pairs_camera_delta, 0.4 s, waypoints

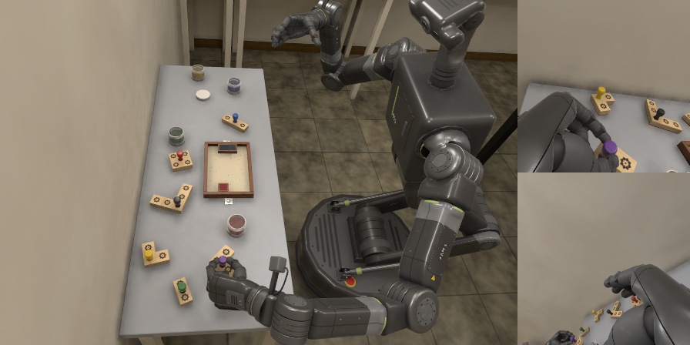R 108 -378 1026, -7 81 -58, -99 -13 -6, 96, tips 15 -12 123, 21 106 124, 4 106 125, -13 107 122, -28 104 102. L -82 201 811, -19 -29 94, 98 -7 18, 6, tips 15 -31 124, 16 -59 125, 6 -44 64, -10 -41 57, -22 -41 51. Camera 851, 10 -62 -78

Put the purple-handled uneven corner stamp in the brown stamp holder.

R: position x=+0 y=+0 z=+0 rotation rx=-0.1 ry=-0.1 rz=+0.0 | L: position x=-2 y=-27 z=+11 rotation rx=+0.4 ry=-1.9 rz=-2.4 grip=-6 thumb thumb_x=+1 thumb_y=-14 thumb_z=-4 index index_x=+2 index_y=+13 index_z=-5 middle middle_x=+0 middle_y=-1 middle_z=-1 ring ring_x=+0 ring_y=-2 ring_z=-1 little little_x=+0 little_y=+0 little_z=+0
